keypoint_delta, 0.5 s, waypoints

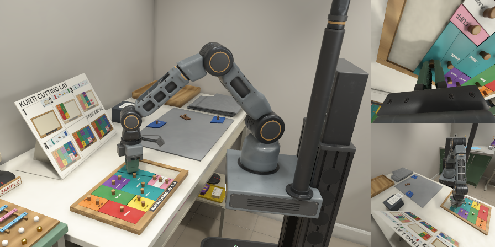R -158 612 1023, 1 100 0, 39 0 -92, 10. Base. Camera 651, 2 39 92, 100 -5 0

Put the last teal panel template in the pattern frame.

R500503500494501513506500486 B500500499
